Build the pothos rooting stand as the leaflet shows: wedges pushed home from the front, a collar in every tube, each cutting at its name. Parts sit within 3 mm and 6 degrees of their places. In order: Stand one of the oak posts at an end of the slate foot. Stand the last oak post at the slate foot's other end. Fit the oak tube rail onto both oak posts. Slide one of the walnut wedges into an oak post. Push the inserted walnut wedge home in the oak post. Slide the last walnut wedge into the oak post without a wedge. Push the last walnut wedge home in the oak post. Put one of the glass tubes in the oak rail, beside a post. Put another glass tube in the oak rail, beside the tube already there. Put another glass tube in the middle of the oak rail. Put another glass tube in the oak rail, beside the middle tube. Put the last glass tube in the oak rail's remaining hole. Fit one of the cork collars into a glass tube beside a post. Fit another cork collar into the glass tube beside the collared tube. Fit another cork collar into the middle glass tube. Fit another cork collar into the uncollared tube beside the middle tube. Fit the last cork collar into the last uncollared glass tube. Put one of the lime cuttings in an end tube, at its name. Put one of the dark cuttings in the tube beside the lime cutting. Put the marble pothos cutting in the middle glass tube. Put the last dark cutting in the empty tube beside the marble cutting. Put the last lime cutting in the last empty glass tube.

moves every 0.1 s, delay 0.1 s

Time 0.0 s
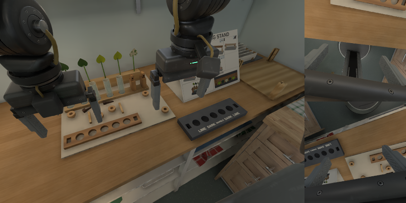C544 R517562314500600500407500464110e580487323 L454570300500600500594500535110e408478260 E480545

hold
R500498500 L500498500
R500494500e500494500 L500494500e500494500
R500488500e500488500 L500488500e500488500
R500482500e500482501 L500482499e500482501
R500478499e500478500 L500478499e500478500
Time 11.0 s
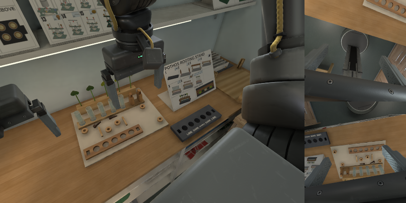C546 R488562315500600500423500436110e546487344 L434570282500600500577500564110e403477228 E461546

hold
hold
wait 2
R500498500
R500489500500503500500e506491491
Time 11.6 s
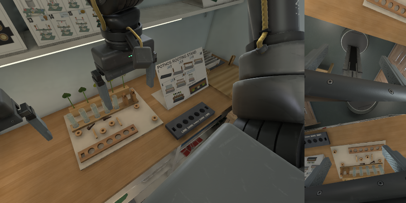C546 R488561315500600500424500435110e545487345 L433570281500600500576500565110e403477227 E460546

R500481500499506500500e510484484
R500480500499511499500e509486485
R500484500499516499460e505491490
R500491501499519499460e505492491
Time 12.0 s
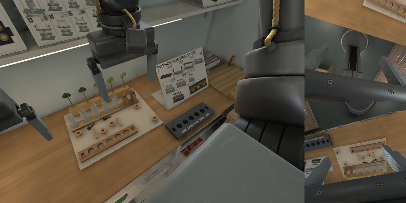C546 R487555316501600499416500446110e547482340 L433570281500600500576500565110e403477227 E460546

R499496502498520499460e505493493
R499501504497521499460e503498498
R499503504497521499460e501503503
R499504504498521499470e501506506
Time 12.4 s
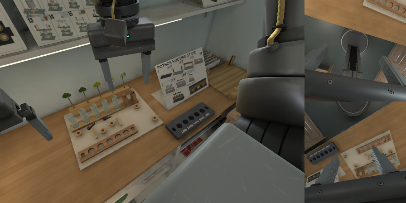C546 R487555317501600495403500475049e549481338 L433570281500600500576500565110e403477227 E460546

R499506504498521500500
R498507504498521500500
R498508505498521500500
R498509506498521500500
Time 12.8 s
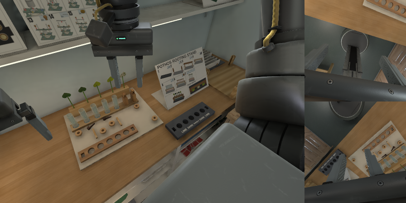C546 R486557318500600492400500501040e549484342 L433570281500600500576500565110e403477227 E460546

R498510507497521500500
R498511508497521501500
R497511509498521501500
R497512510498521501500
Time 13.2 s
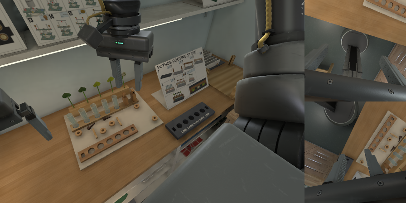C546 R486561321497599489404500530040e550489346 L433570281500600500576500565110e403477227 E460546

R496512511498521501500e504509509
R495513513498521501500e505510509
R495514515498521501500e505512510
R495516518498520502500e505515511
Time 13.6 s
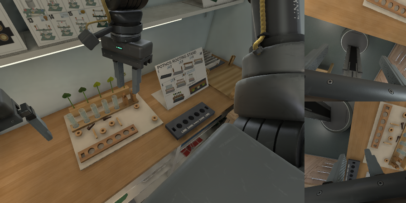C546 R484566327492599488417500556040e552493350 L433570281500600500576500565110e403477227 E460546

R494516521498520502500
R494517524498521502500
R493519527498521503500
R493521530498521503500
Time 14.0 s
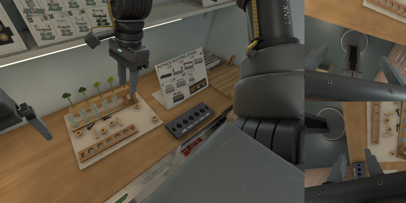C546 R481574337485598488439500579040e553500355 L433570281500600500576500565110e403477227 E460546

R492522533499521503500
R492524537499521503500
R492527540499521503500
R493530544499521504500
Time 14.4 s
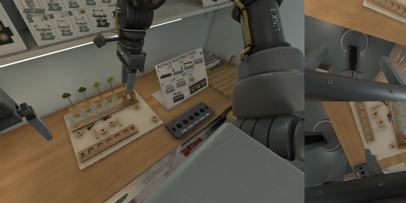C546 R478583350479597491461500592040e555509360 L433570281500600500576500565110e403477227 E460546

R494532546499521504500
R496533547500521504500
R497535547500521504500
R497536546501521505500
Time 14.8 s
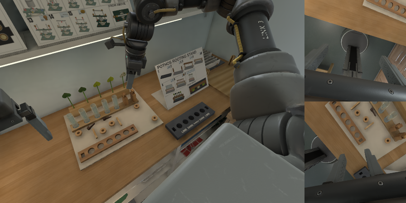C546 R476598371471596497493501600040e556520365 L433570281500600500576500565110e403477227 E460546

R498537545501521504500
R498537543501520504500
R499537542501520504500
R499537541502521504500
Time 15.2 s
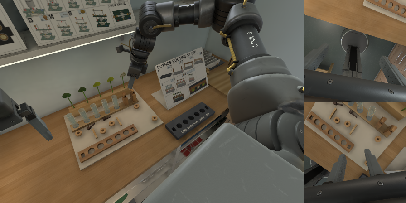C546 R475611385468594505517501599040e556531368 L433570281500600500576500565110e403477227 E460546

R498536540502522504500
R496535537502521503500
R495535535502521503500e486520504
R494534534502521503500
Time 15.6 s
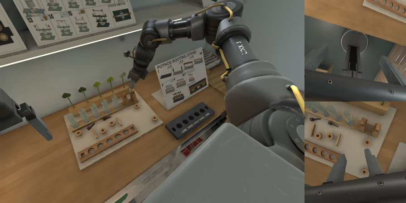C546 R474627402467593518548500588040e552540370 L433570281500600500576500565110e403477227 E460546

R494534533502521503500
R493535532502521502500
R493537531502521502500
R491540531502520502500
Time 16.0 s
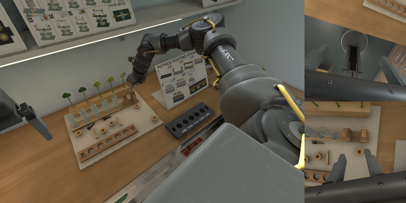C546 R472640414471592527569500573040e543550371 L433570281500600500576500565110e403477227 E460546

R491542530503519501500
R491540524502514501500
R492533516502509501500
R495519508501504501500
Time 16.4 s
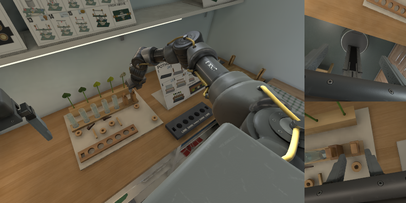C546 R469656424476591534582500557040e532563369 L433570281500600500576500565110e403477227 E460546

R497507502
hold
R499499499
hold
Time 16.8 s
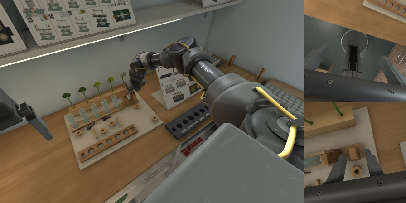C546 R468657424476591535583500556040e530564369 L433570281500600500576500565110e403477227 E460546

hold
R499500500
R498500500
hold
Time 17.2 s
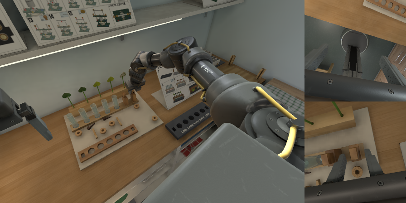C546 R468657424476591535583500556040e530564369 L433570281500600500576500565110e403477227 E460546

hold
hold
R499509502
R497519504
R496525506
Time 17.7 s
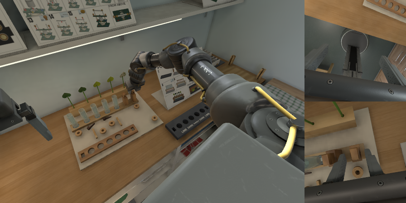C546 R468659425476591535583500556040e527567368 L433570281500600500576500565110e403477227 E460546

R496523506
R497517504
R499510502
R499504501
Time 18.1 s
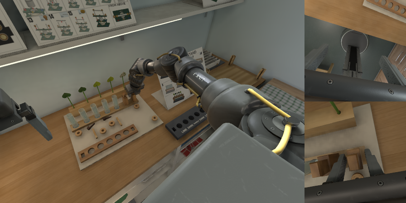C546 R466668427476591535583500556040e523573366 L433570281500600500576500565110e403477227 E460546

R500501500
hold
R501500500500501500470
hold
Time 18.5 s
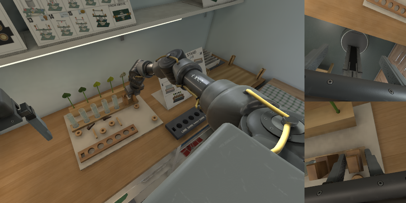C546 R466668427476591535583500556040e522574366 L433570281500600500576500565110e403477227 E460546

hold
hold
hold
hold
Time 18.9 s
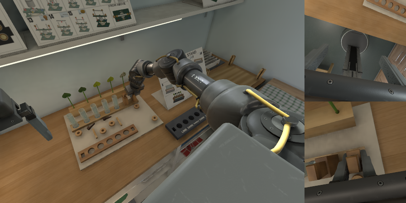C546 R466668427476591535583500556023e522574365 L433570281500600500576500565110e403477227 E460546

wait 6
R501488499
R502477498
R509470492
R519471482500499499500
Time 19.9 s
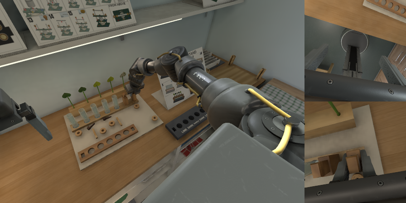C546 R467663426476591535583500556023e527568368 L433570281500600500576500565110e403477227 E460546

R530472472e550470511
R538476464e556472508
R543482460499499500500e559478503 Le500500500
R544486459e558486499
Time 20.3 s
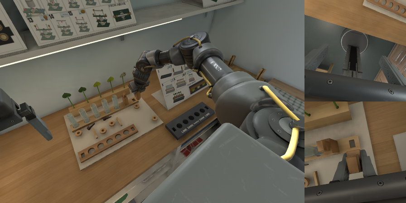C546 R479652415476590536583499556023e548557371 L433569281500600500576500565110e403477227 E460546

R545489459499499500500e557489496
R545495457e552493493
R546497457499499500500e552495490
R545497457
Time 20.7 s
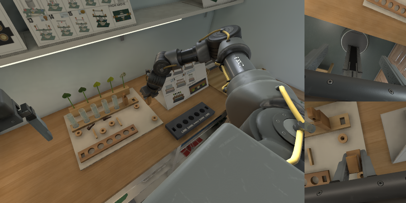C546 R499649397476590535582500557023e570554369 L433570281500600500576500565110e403477227 E460546

R545499458
R544501458
R545506457500499500500
R543512458
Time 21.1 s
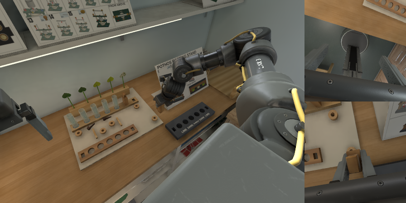C546 R517649381475590535581500558023e589556362 L433570281500600500576500565110e403477227 E460546

R539519462
R533525468
R522528479
R511527490
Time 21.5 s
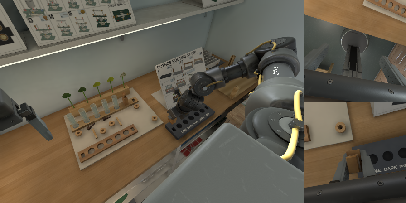C546 R529657369475590535581500558023e601560355 L433570281500600500576500565110e403477227 E460546

R503517498
hold
hold
hold
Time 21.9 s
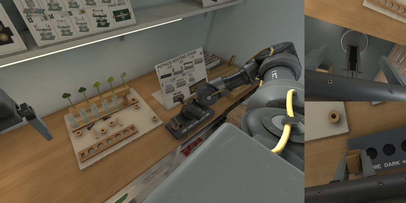C546 R531662367475591535581500558023e601562354 L433570281500600500576500565110e403477227 E460546

hold
R499501500499499499500
R498502500
R498504501
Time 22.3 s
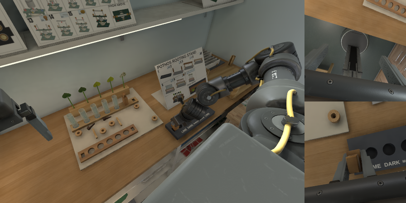C546 R530663368475591534581500559023e600562355 L433570281500600500576500565110e403477227 E460546

R499505500
R500507499
R500507499
R501505500
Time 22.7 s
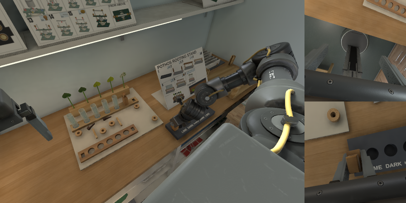C546 R530665368476591534581500559023e599563356 L433570281500600500576500565110e403477227 E460546

hold
hold
hold
hold
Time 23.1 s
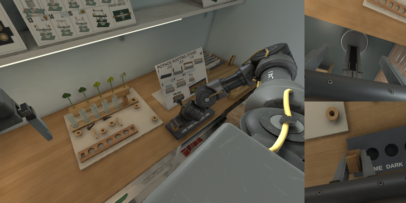C546 R530666368476591534581500559023e599563356 L433570281500600500576500565110e403477227 E460546

R500503499
R500507499
R500508499
R500506500
R500503500
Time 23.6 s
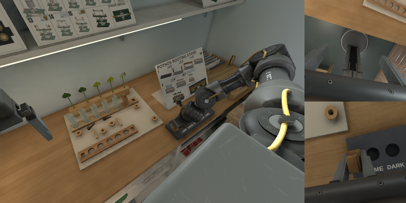C546 R530668368475591534581500559023e598565356 L433570281500600500576500565110e403477227 E460546

R500502500500500500515
hold
hold
hold
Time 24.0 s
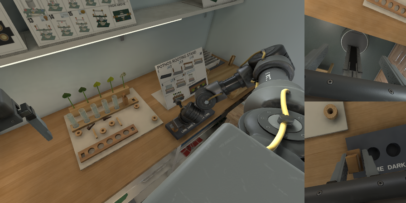C546 R530669368475591534581500559038e598565356 L433570281500600500576500565110e403477227 E460546

hold
hold
R502487496
R504475493
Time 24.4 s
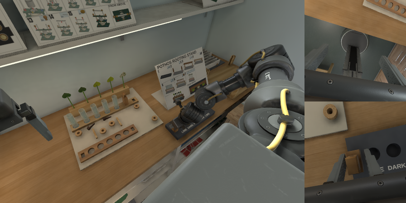C546 R530668367475591534581500559038e599564356 L433570281500600500576500565110e403477227 E460546

R505470493
R502472497
R493473508
R483474520
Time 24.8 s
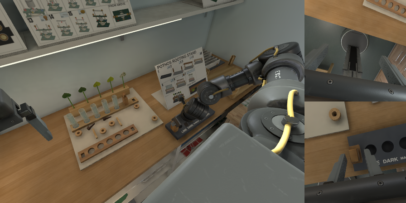C546 R531657366475591534581500559038e603560353 L433570281500600500576500565110e403477227 E460546

R471476532
R462478537499501499500
R456484537500501499500e454490527
R452489534500501500500e451492525
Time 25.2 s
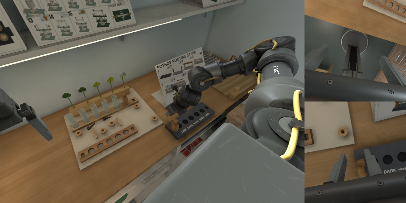C546 R517648380476591533581500559038e590556361 L433570281500600500576500565110e403477227 E460546

R449494531501501501500e448493522
R447496529e447497519
R447498528501501500500e445499516
R448499528501501500500e447502512
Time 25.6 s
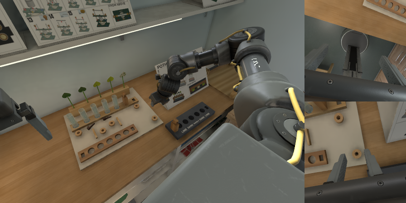C546 R499646390475591534582500558038e569555369 L433570281500600500576500565110e403477227 E460546

R447499529e445501508
R448500529e447501506
R448502530
R449506530500501500500
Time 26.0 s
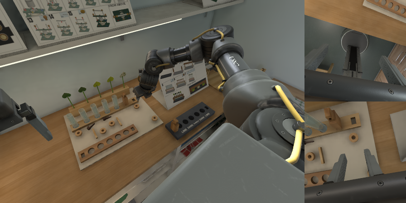C546 R476647403476591535582500557038e548556371 L433570281500600500576500565110e403477227 E460546

R451512529
R455518527
R466525522
R479525515
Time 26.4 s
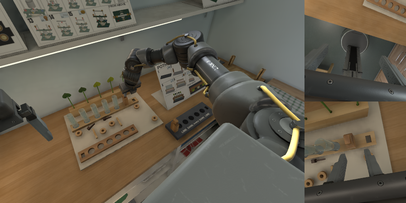C546 R458653414476591534583500556038e526563368 L433570281500600500576500565110e403477227 E460546

R492517508
R499507503
hold
hold
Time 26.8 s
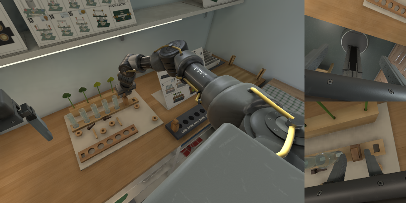C546 R456657416476591535583500556038e522566367 L433570281500600500576500565110e403477227 E460546

hold
hold
hold
R500500500
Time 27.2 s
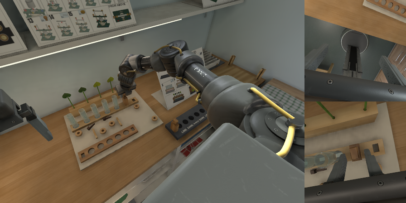C546 R456658416476591535583500556038e522566367 L433570281500600500576500565110e403477227 E460546

R500500500
hold
hold
hold
R498510502
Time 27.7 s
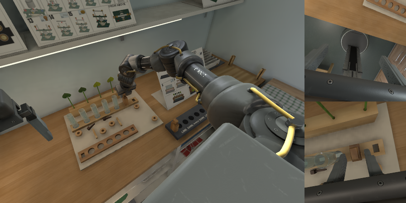C546 R456658416476591535583500556038e522566367 L433570281500600500576500565110e403477227 E460546

R497520505
R497526506
R496523506
R497517504
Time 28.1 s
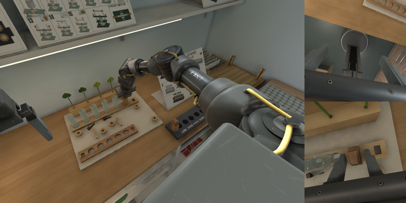C546 R455665418476591535583500556038e517573364 L433570281500600500576500565110e403477227 E460546

R498510502
R499503502
R500501500
hold
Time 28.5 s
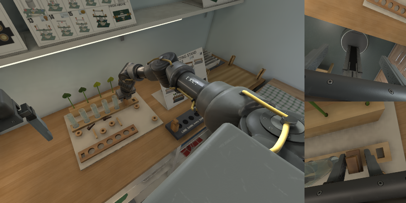C546 R454669419476591535583500556038e514575363 L433570281500600500576500565110e403477227 E460546

R500500500500500500472
hold
hold
hold
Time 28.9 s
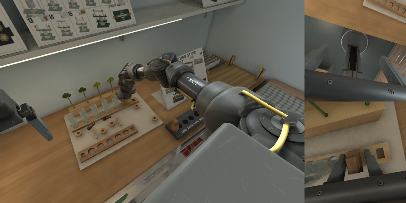C546 R454669419476591535583500556025e514575362 L433570281500600500576500565110e403477227 E460546

hold
hold
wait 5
R501499499
hold
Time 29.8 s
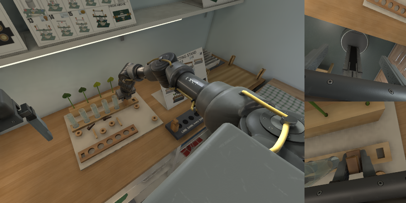C546 R454669418476591535583500556023e515575363 L433570281500600500576500565110e403477227 E460546

hold
R500500500
hold
R500494500
